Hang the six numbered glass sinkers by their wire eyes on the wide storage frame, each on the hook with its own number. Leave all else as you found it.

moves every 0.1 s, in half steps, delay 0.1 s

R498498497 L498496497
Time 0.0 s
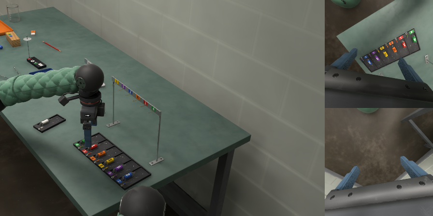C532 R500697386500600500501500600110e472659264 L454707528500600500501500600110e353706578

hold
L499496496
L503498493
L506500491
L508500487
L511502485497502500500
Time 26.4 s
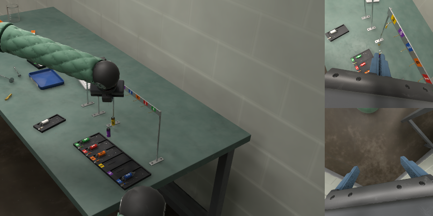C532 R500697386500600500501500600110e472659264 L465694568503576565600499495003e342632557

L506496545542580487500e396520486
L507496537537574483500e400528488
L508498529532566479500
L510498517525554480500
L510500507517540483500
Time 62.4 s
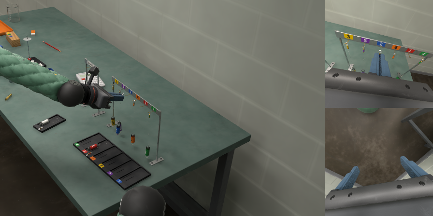C532 R500697386500600500501500600110e472659264 L476694572572537559563500423003e316637554

L505504504
L508508504
L508506504
L505504504
L504502505
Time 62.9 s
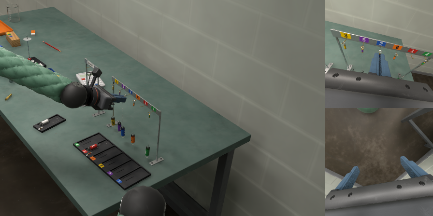C532 R500697386500600500501500600110e472659264 L478697573572538559563500423003e318639555

L504502505
L502502503
L502500499
hold
hold
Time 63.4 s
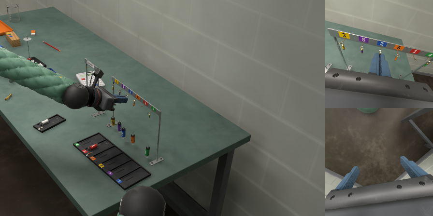C532 R500697386500600500501500600110e472659264 L479698574572537559563500423003e319640557

hold
L497496500500500500510
L497496500500500500507
hold
L498496497
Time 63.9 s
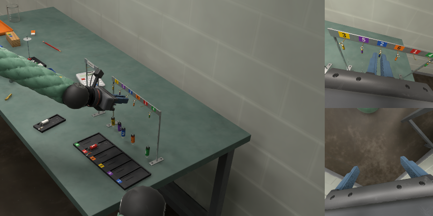C532 R500697386500600500501500600110e472659264 L479698575572538559563500423010e319640557

hold
hold
hold
L495496496
L491496491498500501500
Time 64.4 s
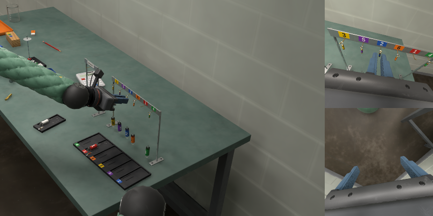C532 R500697386500600500501500600110e472659264 L479698574572538559563500423010e319640556

L483496487495500506500
L477496482491498511500e505474486
L472496478485490516500e515458479
L470500475480480520500
L467502475472464526500
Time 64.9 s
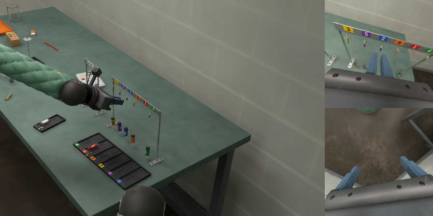C532 R500697386500600500501500600110e472659264 L474698571565549558567499426010e318634552

L466504473465450530500
L467506475458434528500
L468508476453420524500
L468510479449410515500
L466510480449404508500e579494510
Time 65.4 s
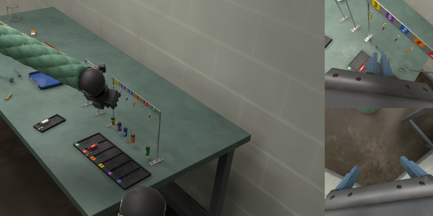C532 R500697386500600500501500600110e472659265 L466701565517580557596499473010e334618546

L465516479447402499500e553508516
L465520476450402489500e527522520
L465528476455402483500e501528522
L467536475462400478500e485524516
L470544475474402477500e478510504
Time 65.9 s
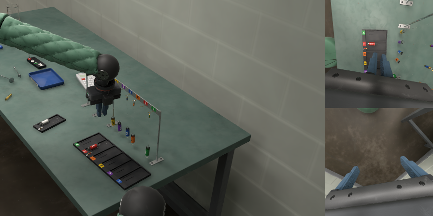C532 R500697386500600500501500600110e472659264 L458707559490598516581499559010e341620549

L471550474483402480500e481494491
L473554473491400484500e495476479
L474556472495400489500e512462472
L477556475498402494500e533452467
L482554481499406498500e546458472
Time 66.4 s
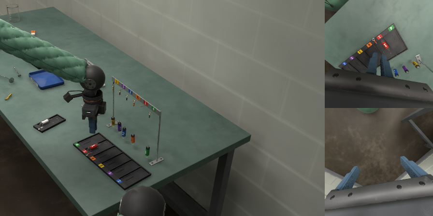C532 R500697386500600500501500600110e472659264 L451722552500600500504500600010e335615544

L487552485500412500500e536494501
L489546488500424500500e515532531
L493538493500440500500e517528530
L495528496500454500500
L498516494500472500500
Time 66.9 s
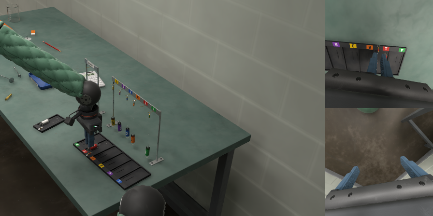C532 R500696387500600500501500600110e472659265 L449735550500600500439500580010e340613543

L500508493500486500500
L499502496502494499500
hold
hold
hold
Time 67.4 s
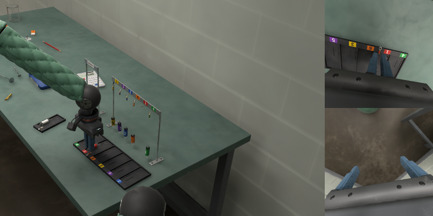C532 R500697386500600500501500600110e472659264 L449737549500600500431500573010e343612542

hold
hold
hold
hold
hold
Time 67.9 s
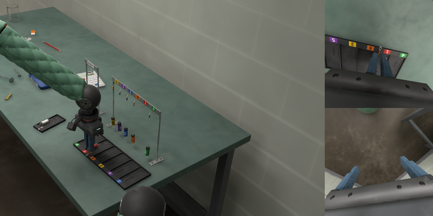C532 R500697386500600500501500600110e472659264 L449737549500600500431500573010e343612542

L497502500
L497510500
L497520500
L499524498498502501500
L499520498
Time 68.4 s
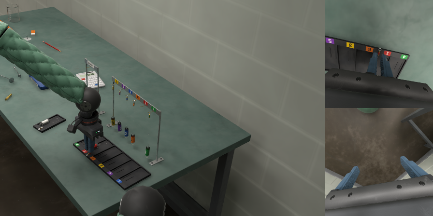C532 R500697386500600500501500600110e472659264 L449741549500600500431500573010e344613543

L497514500
L497506500
L499502498
hold
L499498498502500499497
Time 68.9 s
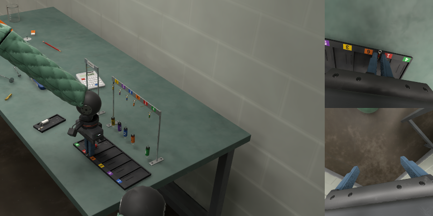C532 R500697386500600500501500600110e472659264 L449744549500600499432500573010e346615545

hold
L496496498
hold
L499496498500500500497
L499496498
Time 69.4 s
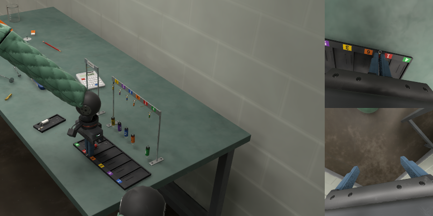C532 R500697386500600500501500600110e472659264 L449744549500600500432500573003e346614545

hold
hold
L497492500
L497486500500500500507
L497476502
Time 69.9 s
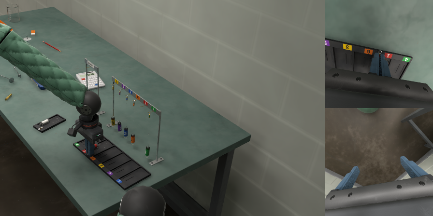C532 R500697386500600500501500600110e472659264 L449744549500600500432500573003e346614545

L496468505e499496496
L497456510e493494493
L497446512e485498496
L495438514e465520513
L492430513e460526517
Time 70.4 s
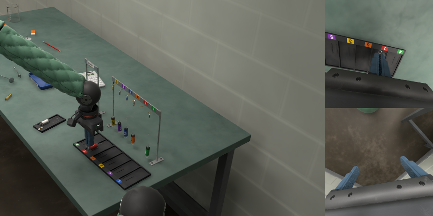C532 R500697386500600500501500600110e472659264 L448734552500600500432500573003e341612542

L491428511e464522511
L490424510e465530516
L491428504500506500500e469528515
L490432503500514500500
L489434498500526500500
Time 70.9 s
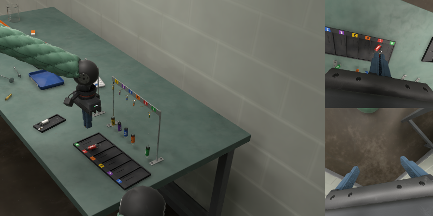C532 R500697386500600500501500600110e472659264 L447716555501600500434501575003e327619544

L492436496500538500500
L495440496500552500500
L500446497500562503500e503532525
L509454496499576506500e523538535
L521460495499586513500e547524535
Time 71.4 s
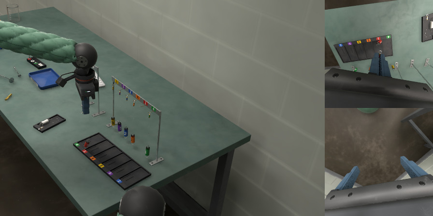C532 R500697386500600500501500600110e472659264 L446701555499600499473500596003e321624546

L532468497501592519500e573516533
L541474495505596524500e592516535
L551484492512596526500e606516534
L560488494520596530500e615502523
L561492493528596532500e614486504
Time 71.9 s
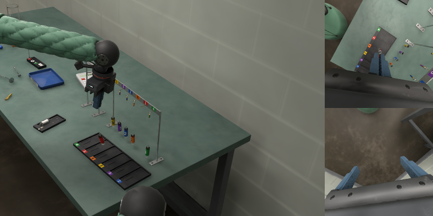C532 R500697386500600500501500600110e472659264 L457695554482598512555500584003e337628554

L565492490536596529500e602472488
L568492488544598523500e582466480
L566494489548596515500e557488493
L561496493549598506500e522510506
R497496502 L559496497548598498500e492518513
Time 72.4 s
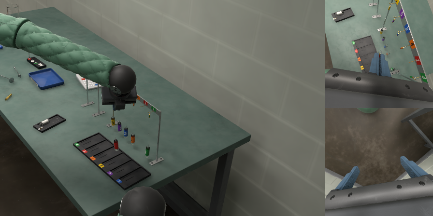C532 R500697386500600500501500600110e472659264 L475694552493580559599500511003e358623552

L553494501546590489500
L546496502544584483500
L538498502538576480500
R499498496 L528496502529562479500
L520498503520548480500
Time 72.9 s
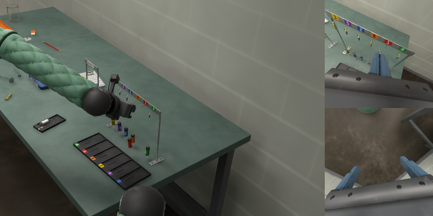C532 R500696386500600500501500600110e472659265 L488694553551551569580500440003e347630556

L512498503515538484500
L507498503509524489500
R498498497 L501498502505512494500
L499498498502504496500
hold
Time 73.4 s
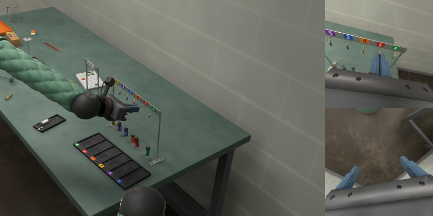C532 R500697386500600500501500600110e472659264 L491694554571538559563500423003e336637559

hold
hold
L500498500
L502500503
L504504505
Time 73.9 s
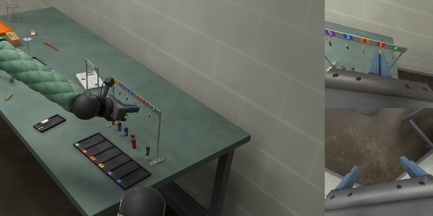C532 R500697386500600500501500600110e472659264 L491694554572538559563500423003e336637559

L506506505
L506506505
L505504504
L505504504
L504504502
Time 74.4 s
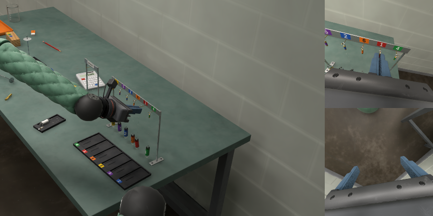C532 R500697386500600500501500600110e472659264 L493697556572538559563499423003e338639561

L501502502
L500500500
hold
L499496498
hold
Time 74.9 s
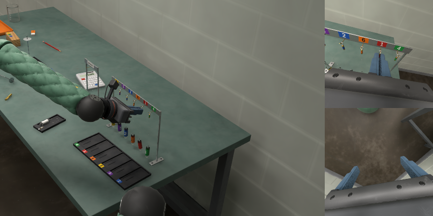C532 R500697386500600500501500600110e472659264 L494698557572538559563499423003e339640561

hold
hold
L496496498500500500510
L496496498500500500507
hold
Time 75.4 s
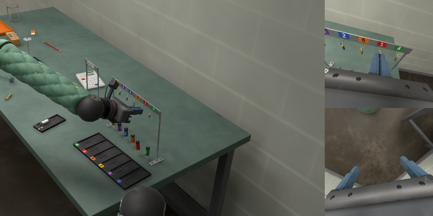C532 R500697386500600500501500600110e472659264 L494698557572538559563499423003e339640561

L499496498
hold
hold
hold
hold
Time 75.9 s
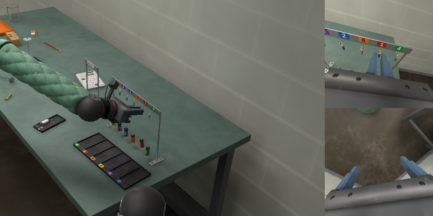C532 R500697386500600500501500600110e472659264 L494698557572538559563499423010e339640561

hold
L491496491
L481496484
L470496475
L459496468500500500511
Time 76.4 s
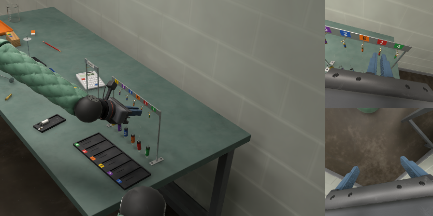C532 R500697386500600500501500600110e472659264 L492698555572538558563499423010e338639561

L454494464
L452494461502500499522
L453496462e483496493
L457498464501500502512e484496495
L467498472
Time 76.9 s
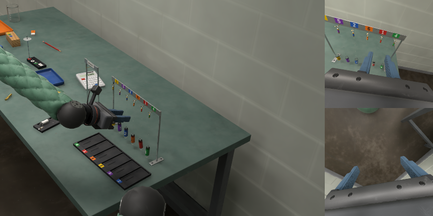C532 R500697386500600500501500600110e472659264 L480698546572537559563500422042e330636557

L477496482
L487496489
hold
hold
hold
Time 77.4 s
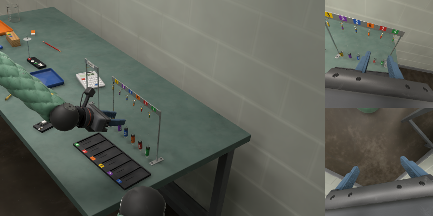C532 R500697386500600500501500600110e472659264 L477698542572537559563500423044e327634555

hold
hold
hold
hold
hold
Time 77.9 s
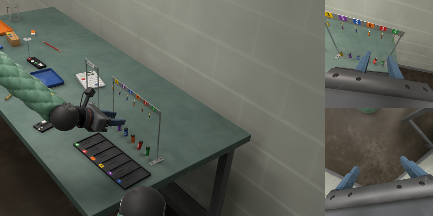C532 R500697386500600500501500600110e472659264 L477698542572538559563500423044e327634555

hold
hold
hold
hold
hold
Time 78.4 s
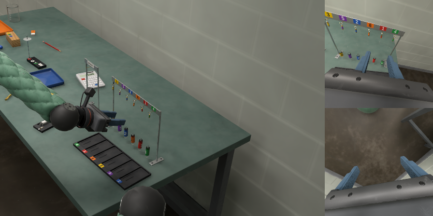C532 R500697386500600500501500600110e472659264 L477698542572538559563500423044e327634555

hold
hold
hold
hold
hold
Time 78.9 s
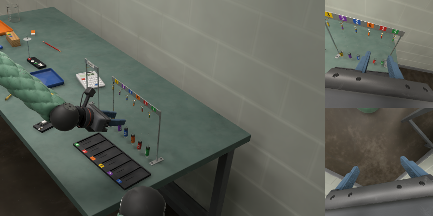C532 R500697386500600500501500600110e472659264 L477698542572538559563500423044e327634555

hold
hold
hold
hold
hold
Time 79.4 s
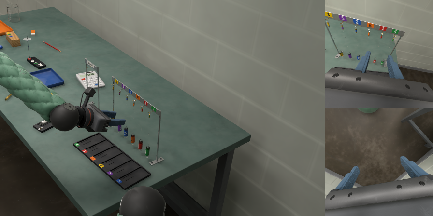C532 R500697386500600500501500600110e472659264 L477698542572538559563500423044e327634555

hold
hold
hold
hold
hold
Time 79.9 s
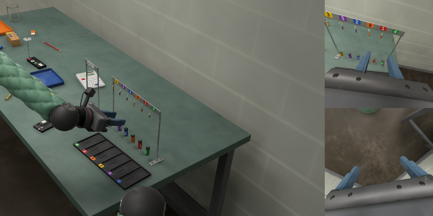C532 R500697386500600500501500600110e472659264 L477698542572538559563500423044e327634555

hold
hold
hold
hold
hold
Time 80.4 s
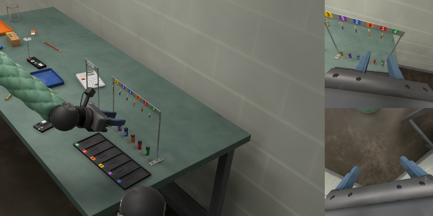C532 R500697386500600500501500600110e472659264 L477698542572538559563500423044e327634555

hold
hold
hold
hold
hold
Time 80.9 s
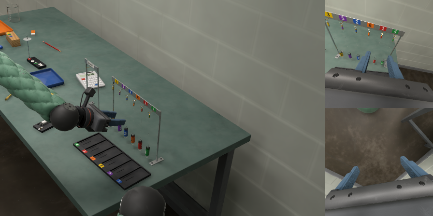C532 R500697386500600500501500600110e472659264 L477698542572538559563500423044e327634555

hold
hold
hold
hold
hold
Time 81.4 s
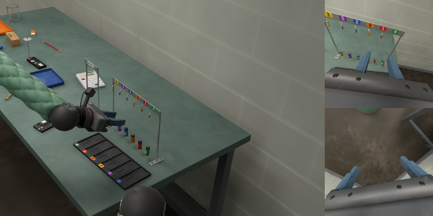C532 R500697386500600500501500600110e472659264 L477698542572538559563500423044e327634555

hold
hold
hold
hold
hold
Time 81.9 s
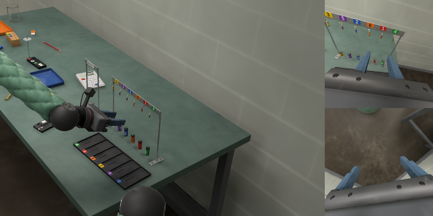C532 R500697386500600500501500600110e472659264 L477698542572538559563500423044e327634555

hold
hold
hold
hold
hold
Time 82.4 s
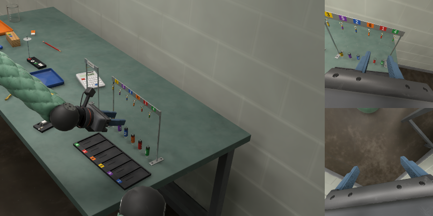C532 R500697386500600500501500600110e472659264 L477698542572538559563500423044e327634555

hold
hold
hold
hold
hold
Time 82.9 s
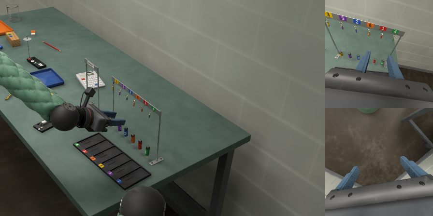C532 R500697386500600500501500600110e472659264 L477698542572538559563500423044e327634555

hold
hold
hold
hold
hold
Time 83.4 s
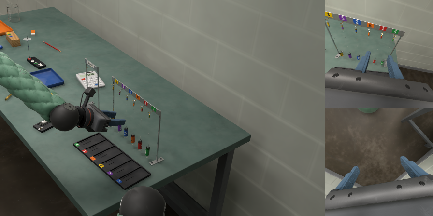C532 R500697386500600500501500600110e472659264 L477698542572538559563500423044e327634555

hold
hold
hold
hold
hold
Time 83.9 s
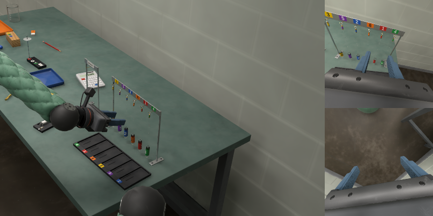C532 R500697386500600500501500600110e472659264 L477698542572538559563500423044e327634555

hold
hold
hold
hold
hold
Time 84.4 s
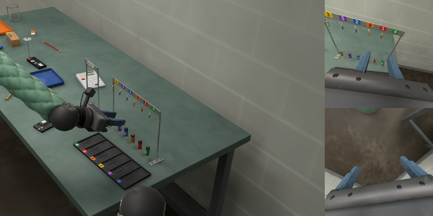C532 R500697386500600500501500600110e472659264 L477698542572538559563500423044e327634555

hold
hold
hold
hold
hold
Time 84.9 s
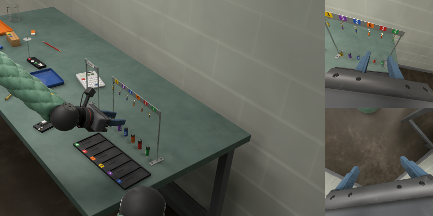C532 R500697386500600500501500600110e472659264 L477698542572538559563500423044e327634555

hold
hold
hold
hold
hold
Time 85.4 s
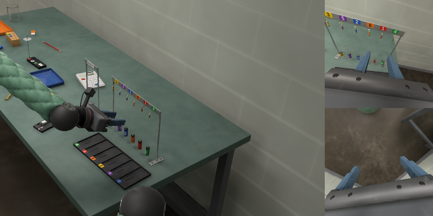C532 R500697386500600500501500600110e472659264 L477698542572538559563500423044e327634555

hold
hold
hold
hold
hold
